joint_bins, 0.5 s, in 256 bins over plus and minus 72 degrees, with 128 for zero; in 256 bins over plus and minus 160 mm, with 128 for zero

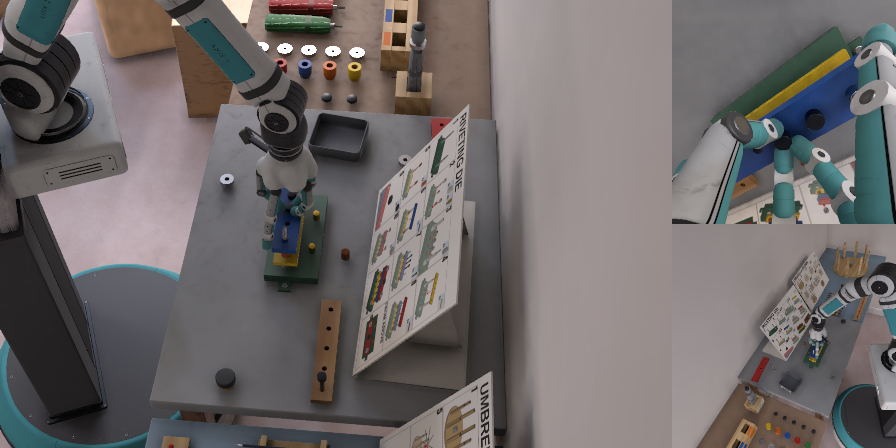R joints 31 21 124 0 35 -8, 428 -219 105, 0 0 -100, 92 -40 0, 10, tips 0 -15 146, 95 -31 143, 7 10 146, -8 10 147, -90 -29 145. Torso joints 686. Base. Camera 191 -1216 1346, 19 59 -79, 95 -31 0

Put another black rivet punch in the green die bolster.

128 128 128 128 128 128 22 128 119 133 123 129 131 134 136 132 122 136 132 128 128 128 128 128 128 128
